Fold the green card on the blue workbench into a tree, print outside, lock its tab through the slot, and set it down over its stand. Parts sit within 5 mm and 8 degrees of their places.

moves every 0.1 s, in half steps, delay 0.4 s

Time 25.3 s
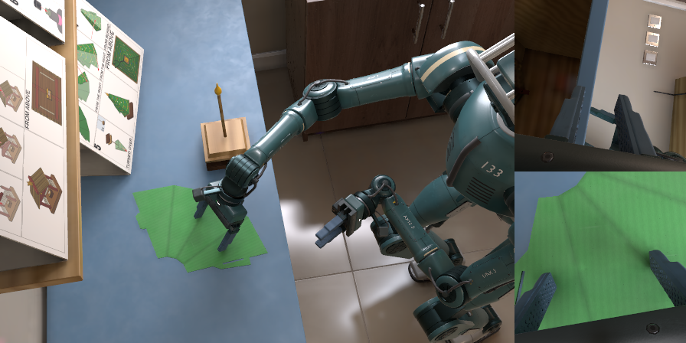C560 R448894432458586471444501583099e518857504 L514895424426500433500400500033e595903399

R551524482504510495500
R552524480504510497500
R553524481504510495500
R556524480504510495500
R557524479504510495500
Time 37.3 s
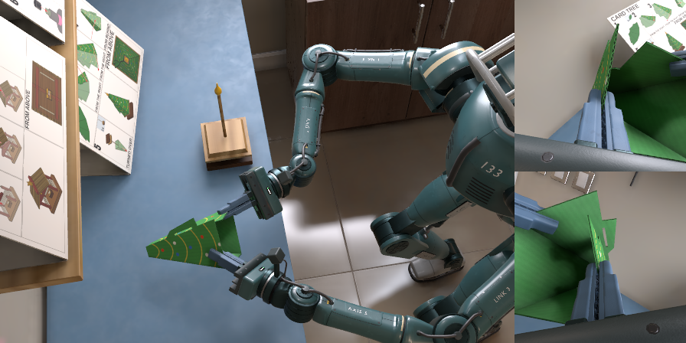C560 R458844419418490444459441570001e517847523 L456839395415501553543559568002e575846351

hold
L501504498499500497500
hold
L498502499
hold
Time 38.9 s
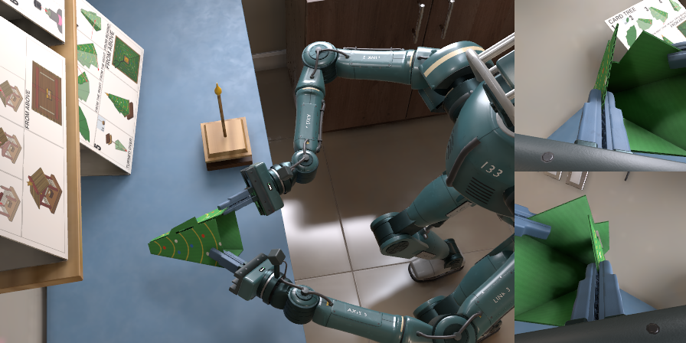C560 R459842420416493447459443572001e517845523 L456839395416500555545558568001e575847351

hold
hold
R500494496502502501500
R499490493504502497500 L500502500
R498488490502502496500
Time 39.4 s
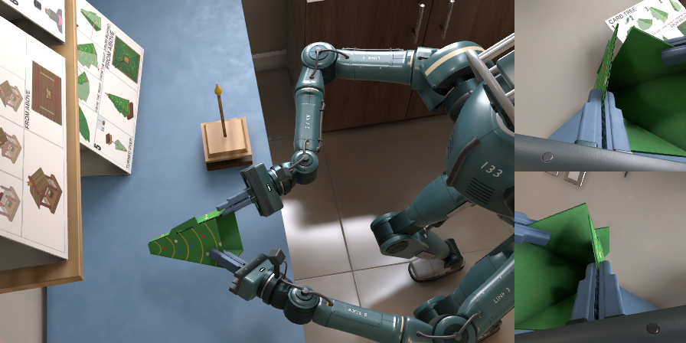C560 R458840419415496448459444572001e516843521 L456839395416500555545558568001e575847351

R497488492502504496500
R498488490502504496500
R495486491501504498500
R496490494500502500500
R498496499
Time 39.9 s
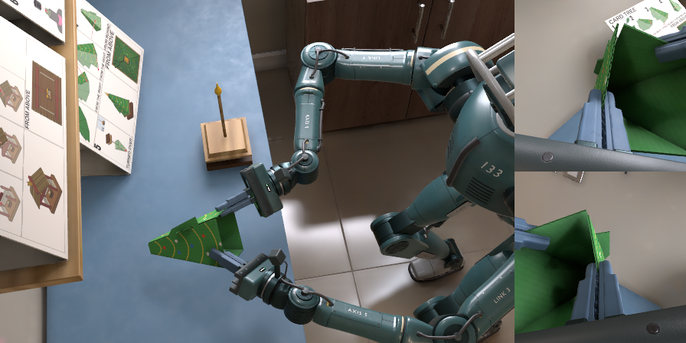C560 R458838417413501450459444571001e516840518 L456839395416500555545558568001e575847351

R501500503498500504500
R502504505496498505500
R503504504496498505500
hold
hold
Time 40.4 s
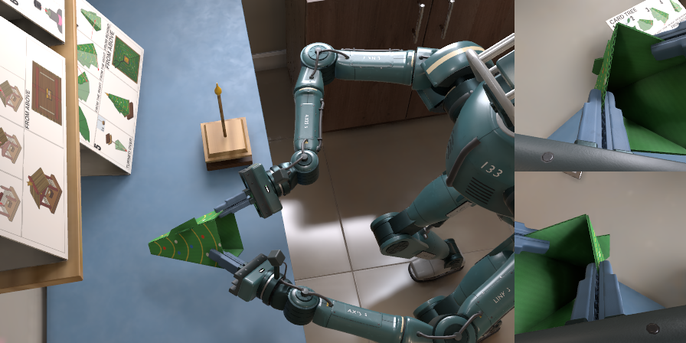C560 R457837416413503451458443571001e515838517 L456839395416500555545558568001e575847351

hold
R500498500499500502519
hold
hold
hold
R503502504
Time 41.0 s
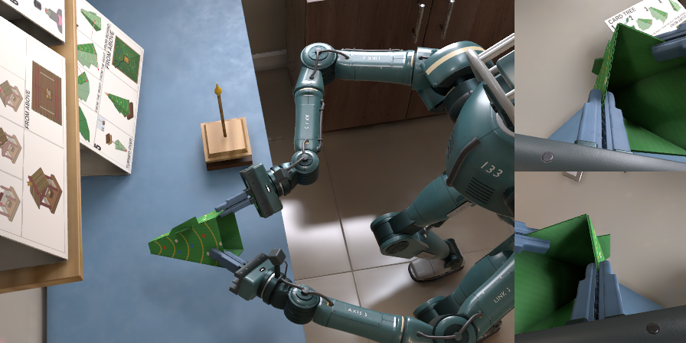C560 R458838417413501450459444572001e516840518 L456839395416500555545558568001e575847351

R519502511
R538498523498500499503
R558482532487498494500
R570464538474496485515 L503494504504502502500
R570442540460494476500e511488543 L513484511517512506500
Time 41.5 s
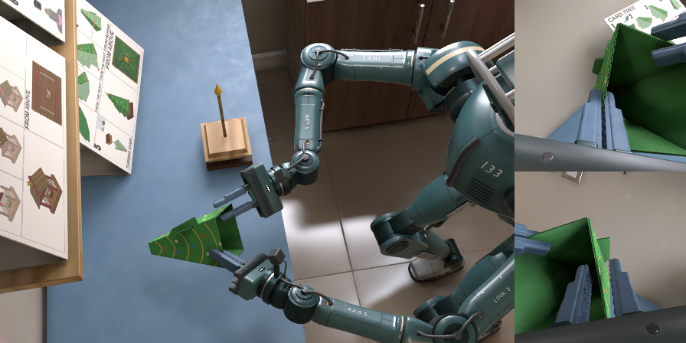C560 R458838417413500450459444572020e516840518 L456840395416501555545558568001e575847351

R560426542452494470518 L522472519533524509500
R553416543449496467500 L528462520543530512500
R549412546448496466517 L534454521548532516500
R545414546449496467500 L537456520549532517500
R538418545450496465516 L536456517549534517500
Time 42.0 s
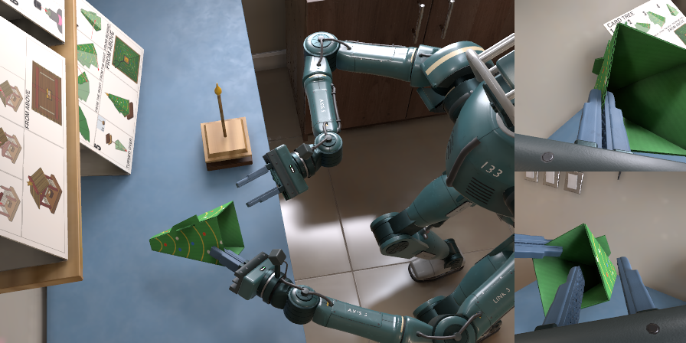C560 R473830426415499448452461579037e518839528 L457838396418497558547556569001e575849352

R531422542451496463500 L536454517550534515500
R525426536453496464515 L537454516550534515500
R515432529453494464500 L537454516549534517500
R503440521454494462500 L538454514549534517500
R492452507454494462500 L536456513549534514500e480498555
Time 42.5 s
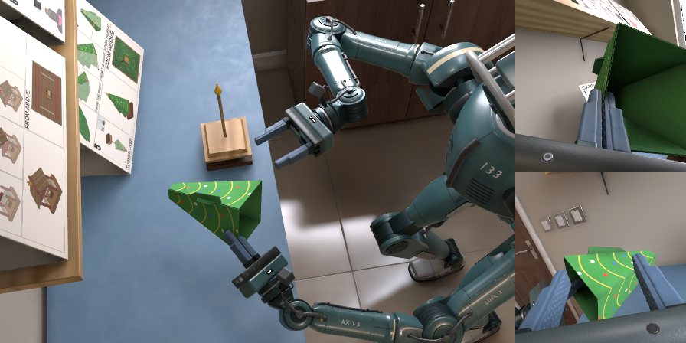C560 R486808438416501445446517583071e521835536 L466827401440460569561533572001e572863362

R481462493454492462500 L535458510547532514500e481494553
R466478475459492465500 L530466508540526513500e484494548
R453494460468492474500 L522476504531520510500
R456504459483496485500 L513486502517512506500
R466506468
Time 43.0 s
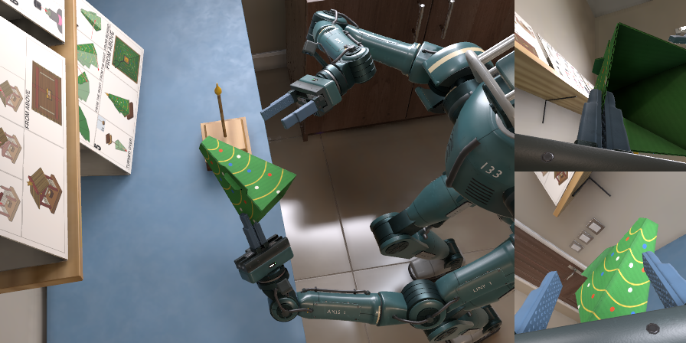C560 R489791444420504440457566562086e521831537 L476815404470423556579512560001e566866376

R484504483 L502498501
L500500500500500500500
R500502500 L500500500
hold
hold
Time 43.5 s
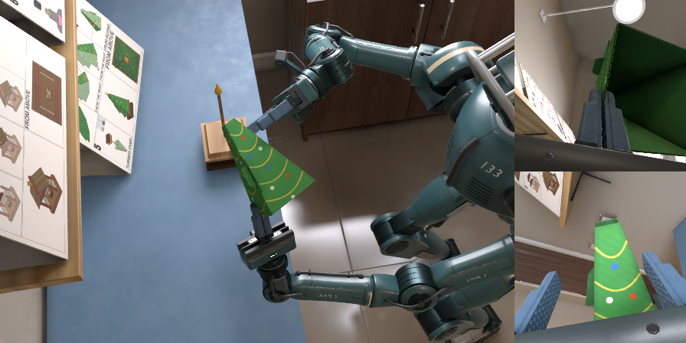C560 R478789435424506435471586542086e518834528 L480809405484410540587506549001e564865384

hold
R484506492498500499500
R467514486499500497489
R456518477
R458514473501502498485
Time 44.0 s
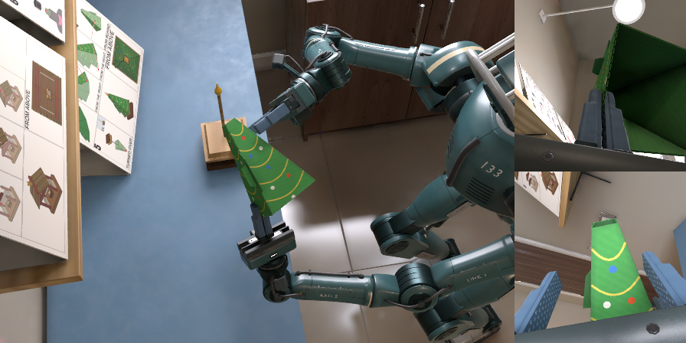C560 R478789435424505435471586542086e518834528 L481809405484410540587506549001e564865384

R466508475
R477504482
R488500492
R496500498
hold
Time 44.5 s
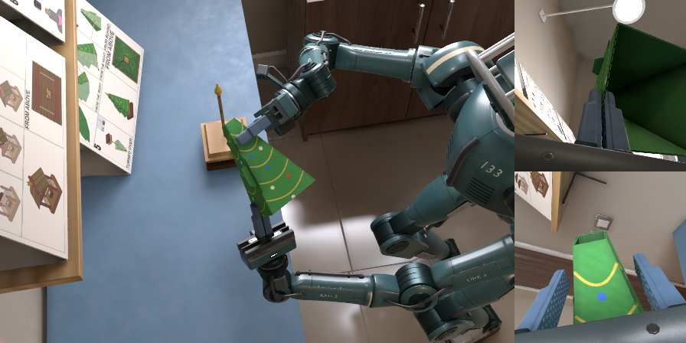C560 R468793429424507436473587542069e516835522 L480809405484410540587506549001e564865384

R502500501500500500474
hold
hold
hold
hold
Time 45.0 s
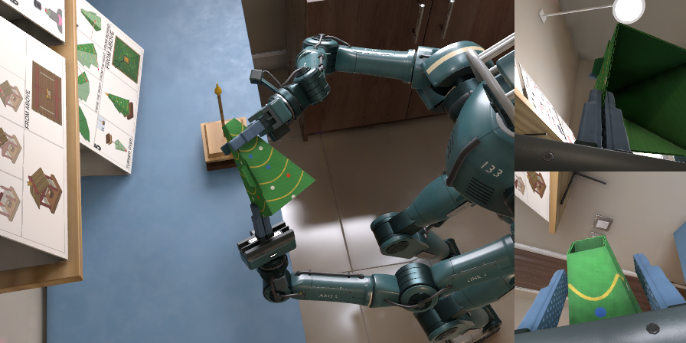C560 R466793428424507436472587542068e516835521 L481809405484410540587506549001e564865384

hold
R500500500500500500492
hold
hold
hold
hold
L500500500500500500519
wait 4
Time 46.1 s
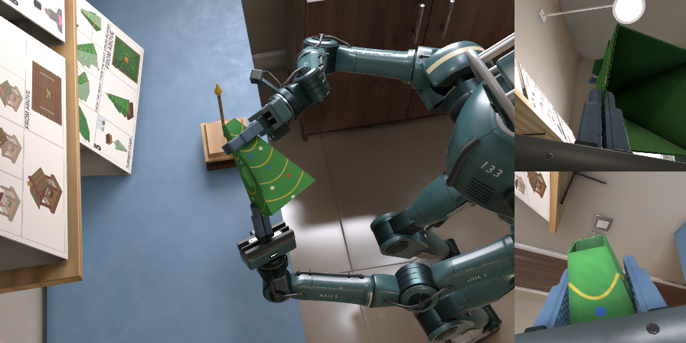C560 R467793428424507436472587542048e516835521 L480809405484410540587506549001e564865384

hold
R498494504 L502510496
R497482507 L505526489
R491474522505502503500 L505536485494500499516
R484472543514508509500 L505532489482498500500
R477474562521512517500 L504522497471498501529
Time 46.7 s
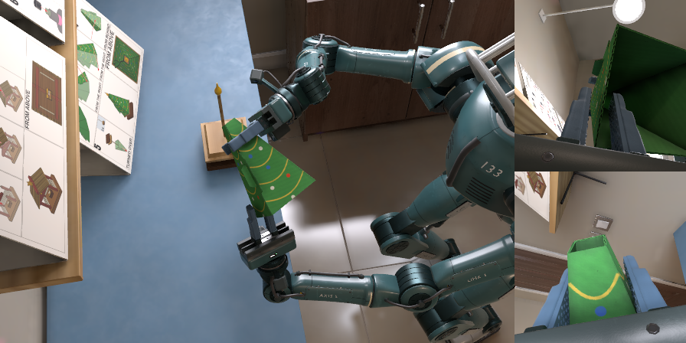C560 R467792428424507436472587542048e516835521 L481810405484410540587506549020e564865384

R475478570528516520500 L502512505462498501500
R474482576533518523500 L500506509458496500526
R474482581536518522500 L500502509458496500500
R474482587536518522500 L497502510456498499522
R473484589537518520500 L497502510456500499500
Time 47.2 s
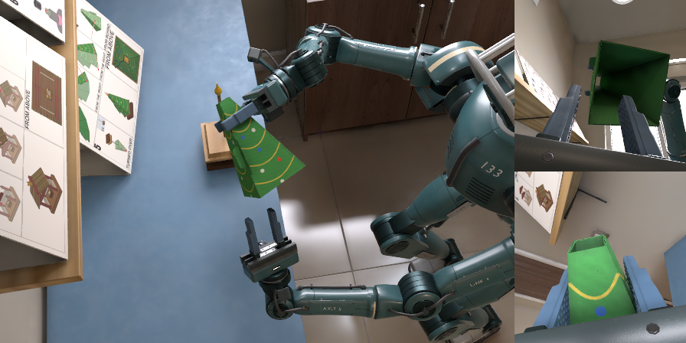C560 R462786441418507443468576556048e518830528 L482817403483419557586516548050e565864378

R474486592537518520500 L500504509457500497519
R474490592536518517500 L501506507457500497500
R476494591536518517500 L501508507458498495518
R477498589536520517500 L500510504460498496500
R481500586536520517500 L500510504461500494507
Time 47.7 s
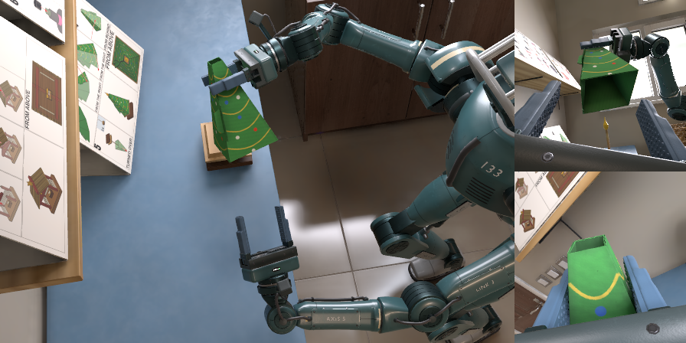C560 R455781464409506460467545583048e523826540 L481817406481448583586533540089e566854368

R482504578533520514500 L501510503462500495500
R487506565528516511500 L502510501469498496500
R491506542521512508500 L501508498479498497500
R495504524511506505500 L500504500487500498500
R497502510504502502500
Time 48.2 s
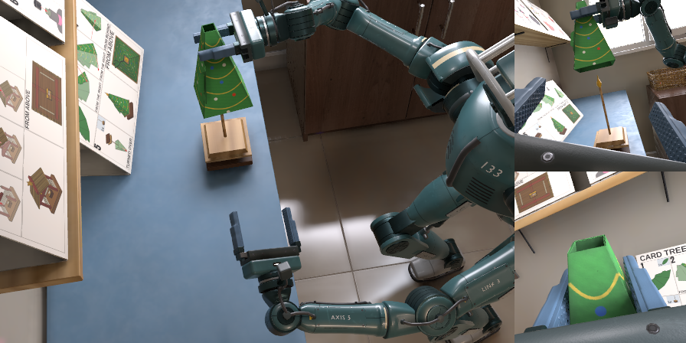C560 R449781487403502478478511597048e529826551 L482820408479482596587541526110e566843363

L500500500
hold
hold
R500520500
R503546499502500501500
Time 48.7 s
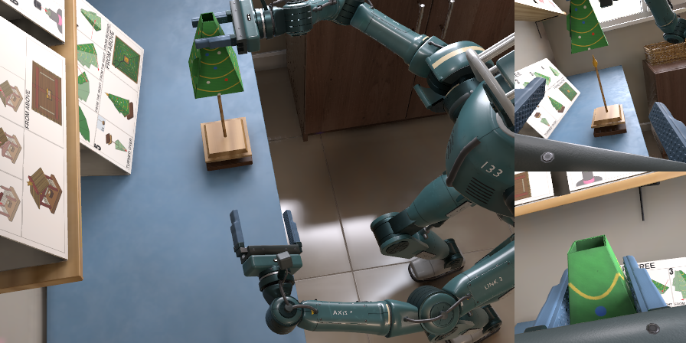C560 R448782493401500483483500599048e532827554 L482821408479493597588543522110e566840363

R503572499502498501500
R501586498
R500594500502498501500
R500596500
R500596500
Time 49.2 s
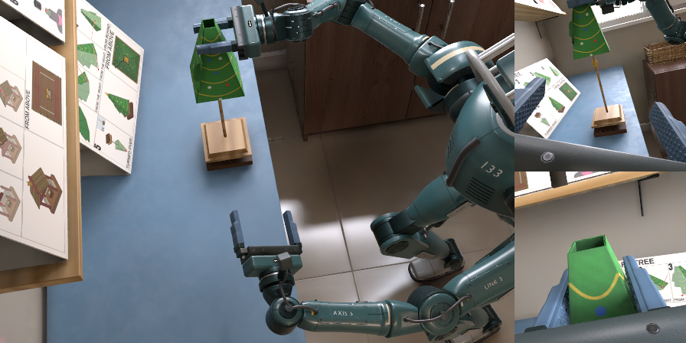C560 R448788493401500483483499599048e533829556 L482821408479493597588543522110e566840363

R501598498
R501596498
R500594500
R500584500
R500570500
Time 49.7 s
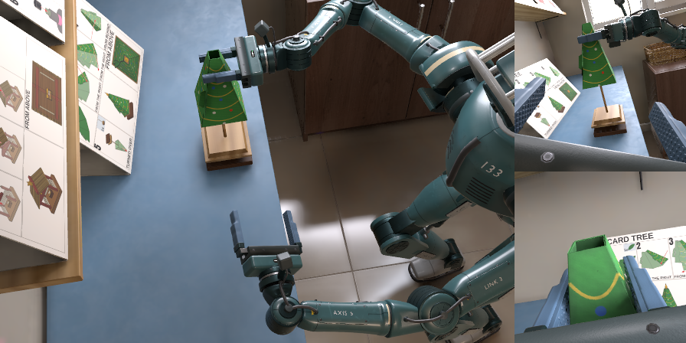C560 R449813493402500482482499598048e539837563 L482821408479493597588543522110e566840363

R500550500
R500532500
R500516500
hold
hold
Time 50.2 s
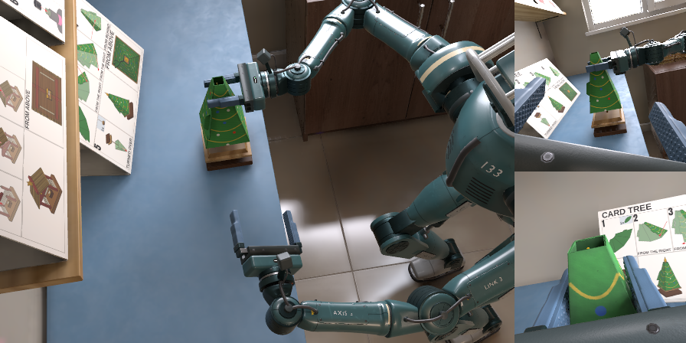C560 R449836493402499482482499598048e543843566 L482821408479493597588543522110e566840363

hold
R499502497
R499506497e498496499
R499510497e498498499
R500510500e500500500
R500512500e500502500
R500512500498500499500
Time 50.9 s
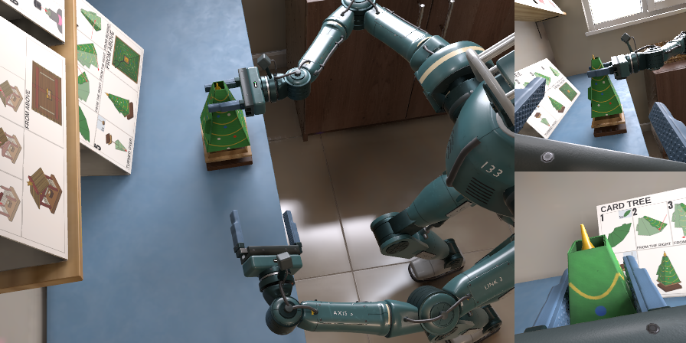C560 R449838493402500482482499598048e543844566 L482821408479493597588543522110e566840363

R498510499
R501512498
R501512498
R500510500
R500510500
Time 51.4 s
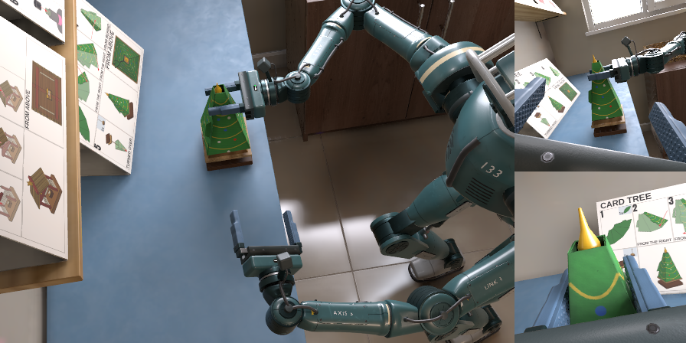C560 R448842493402500482482499598048e542844566 L482821408479493597588543522110e566840363

R500512500
R500512500
R500512500
R500508500
R500500500
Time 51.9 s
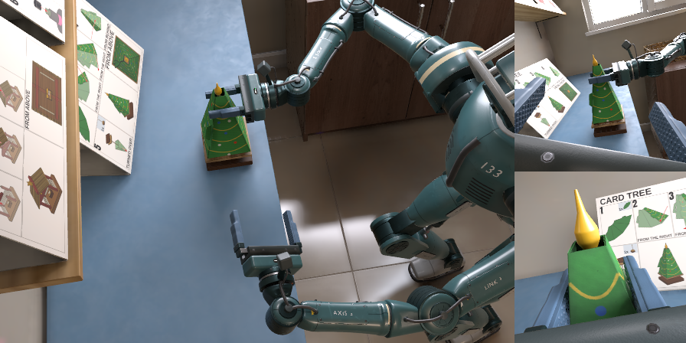C560 R449844493402500482482500598048e542844566 L482821408479493597588543522110e566840363

hold
hold
hold
hold
hold
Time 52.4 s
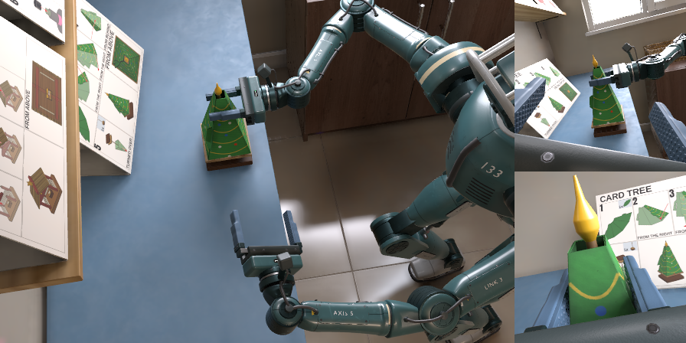C560 R448846492402500482482499598048e542845565 L482821408479493597588543522110e566840363

R500500500500500500511
hold
R499500502
hold
R500500500500500500526
R511500501
R525500503500500500535
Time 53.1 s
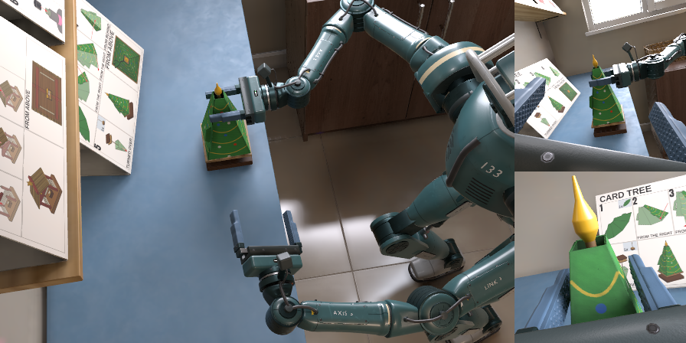C560 R449846493402500482482499598059e542845566 L482821408479493597588543522110e566840363

R544496510
R561494516500500500524
R570492525
R573488533
R569486542
